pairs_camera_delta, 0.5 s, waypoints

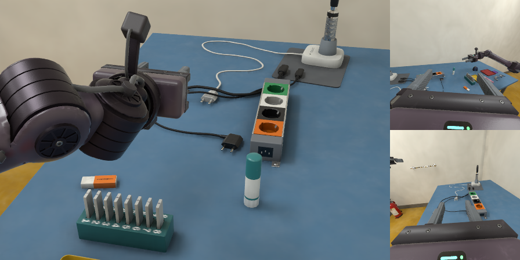R -45 -81 686, 22 -34 92, 98 13 -18, 50. L -334 -388 969, 75 40 -53, -66 36 -66, 110. Camera 536, -1 -85 -53

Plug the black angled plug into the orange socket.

R: position x=+83 y=+16 z=+148 rotation rx=-29.8 ry=+0.0 rz=+12.7 grip=-4 | L: position x=+0 y=+0 z=+0 rotation rx=+0.0 ry=+0.1 rz=-0.1
